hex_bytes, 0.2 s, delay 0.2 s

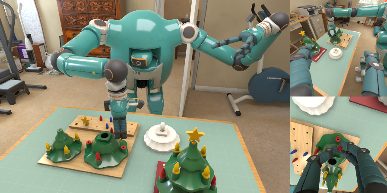R -82 437 530, 1 100 0, 13 0 -99, 2, tips 0 -10 146, 12 11 148, -12 8 146. L 314 189 729, -88 41 -26, -27 4 96, 126, tips 0 75 145, 12 -74 147, -12 -74 147. Base. Camera 553, 0 48 88, 100 -1 0

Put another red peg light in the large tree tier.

80E7F2820800800800FFF800800800800800800800800800800800800800800800000800800800800800800800800800800800800
